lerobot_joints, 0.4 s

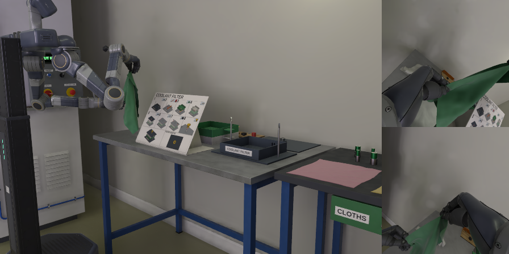R joints 55 56 -49 120 60 -70 27, 499 -137 1247, 36 46 -81, 84 22 50, 0, tips 14 51 123, 22 55 127, 3 52 128, -13 47 122, -28 49 109. L joints 57 35 -110 100 119 18 2, 491 -54 1063, 27 -96 -6, -96 -27 -1, 0, tips 15 -51 123, 23 -56 127, 4 -47 125, -12 -47 122, -27 -49 109. Torso joints 682. Base. Camera -669 -1868 1270, 68 71 -17, 72 -69 -1
{"right_j1.pos": 54.6, "right_j2.pos": 56.4, "right_j3.pos": -48.5, "right_j4.pos": 120.2, "right_j5.pos": 59.9, "right_j6.pos": -70.4, "right_j7.pos": 27.3, "right_grip.pos": 0, "right_thumb_x.pos": 13.8, "right_thumb_y.pos": 50.9, "right_thumb_z.pos": 123.1, "right_index_x.pos": 21.7, "right_index_y.pos": 54.8, "right_index_z.pos": 126.7, "right_middle_x.pos": 2.5, "right_middle_y.pos": 51.5, "right_middle_z.pos": 128.1, "right_ring_x.pos": -12.5, "right_ring_y.pos": 47.1, "right_ring_z.pos": 121.8, "right_little_x.pos": -27.8, "right_little_y.pos": 49.0, "right_little_z.pos": 108.7, "left_j1.pos": 57.0, "left_j2.pos": 35.0, "left_j3.pos": -110.4, "left_j4.pos": 99.7, "left_j5.pos": 118.7, "left_j6.pos": 17.9, "left_j7.pos": 2.3, "left_grip.pos": 0, "left_thumb_x.pos": 14.9, "left_thumb_y.pos": -50.7, "left_thumb_z.pos": 123.1, "left_index_x.pos": 23.1, "left_index_y.pos": -56.3, "left_index_z.pos": 127.3, "left_middle_x.pos": 3.6, "left_middle_y.pos": -47.4, "left_middle_z.pos": 125.1, "left_ring_x.pos": -12.4, "left_ring_y.pos": -47.0, "left_ring_z.pos": 121.6, "left_little_x.pos": -27.1, "left_little_y.pos": -49.2, "left_little_z.pos": 109.5, "t1.pos": 681.7, "forward.pos": 0.0, "left.pos": 0.0, "turn_left.pos": 0.0}

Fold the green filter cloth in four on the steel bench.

{"right_j1.pos": 54.6, "right_j2.pos": 56.3, "right_j3.pos": -48.5, "right_j4.pos": 120.3, "right_j5.pos": 59.9, "right_j6.pos": -70.4, "right_j7.pos": 27.3, "right_grip.pos": 0, "right_thumb_x.pos": 21.6, "right_thumb_y.pos": 91.2, "right_thumb_z.pos": 96.4, "right_index_x.pos": 19.0, "right_index_y.pos": 26.5, "right_index_z.pos": 112.4, "right_middle_x.pos": 5.4, "right_middle_y.pos": 34.4, "right_middle_z.pos": 118.0, "right_ring_x.pos": -12.5, "right_ring_y.pos": 47.2, "right_ring_z.pos": 121.6, "right_little_x.pos": -27.8, "right_little_y.pos": 49.4, "right_little_z.pos": 108.7, "left_j1.pos": 58.8, "left_j2.pos": 37.0, "left_j3.pos": -101.6, "left_j4.pos": 95.9, "left_j5.pos": 116.1, "left_j6.pos": -7.2, "left_j7.pos": 6.7, "left_grip.pos": 0, "left_thumb_x.pos": 21.6, "left_thumb_y.pos": -90.2, "left_thumb_z.pos": 96.8, "left_index_x.pos": 17.9, "left_index_y.pos": -24.0, "left_index_z.pos": 111.7, "left_middle_x.pos": 5.5, "left_middle_y.pos": -34.1, "left_middle_z.pos": 117.3, "left_ring_x.pos": -12.4, "left_ring_y.pos": -46.5, "left_ring_z.pos": 121.8, "left_little_x.pos": -27.0, "left_little_y.pos": -49.9, "left_little_z.pos": 109.5, "t1.pos": 681.7, "forward.pos": 0.0, "left.pos": -0.1, "turn_left.pos": 0.0}
